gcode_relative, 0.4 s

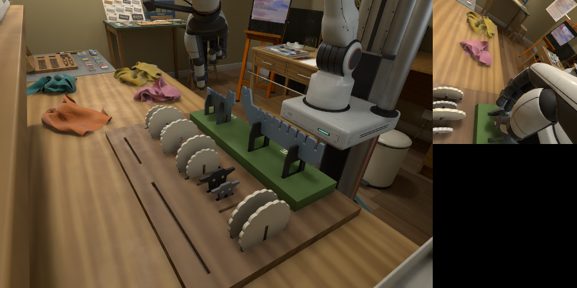R 571 -54 174, -7 0 -100, -45 -89 3, 19, tips 21 46 177, 34 86 178, 9 86 178, -14 57 93, -30 56 84. Camera 912 583 405, -45 -72 -52, -86 52 3

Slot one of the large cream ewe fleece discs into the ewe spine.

G91 G1 X31.8 Y-3.8 Z1.0 A1.1 B-0.8 C35.0 S19.3
